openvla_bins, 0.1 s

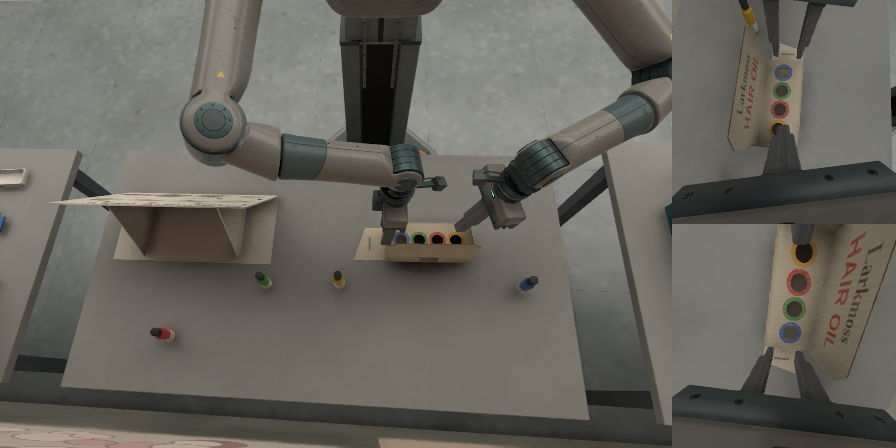R 120 18 994, -1 47 88, -4 88 -47, 39. L 294 5 966, -29 44 85, -19 -90 40, 0. Base. Camera 1858, -6 -37 -93

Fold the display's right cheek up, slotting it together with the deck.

114 132 133 133 126 129 21 119 127 131 126 116 123 0 128 128 128
